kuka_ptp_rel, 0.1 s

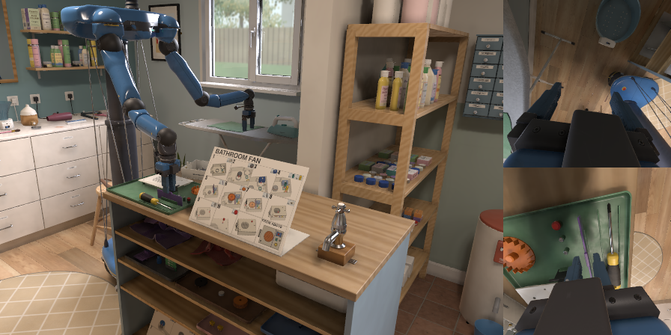R joints 23 35 48 0 -84 -14, 586 -426 64, -1 0 -100, -15 -99 0, 24. L joints 53 26 73 0 -100 -53, 391 624 121, 0 0 -100, 0 -100 0, 94. Torso joints 833. Base. Camera 1593 -1594 639, -45 84 -30, 88 47 2

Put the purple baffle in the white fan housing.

R: PTP_REL {A1 -0.04, A2 -0.20, A3 0.22, A4 0.00, A5 0.00, A6 0.04}
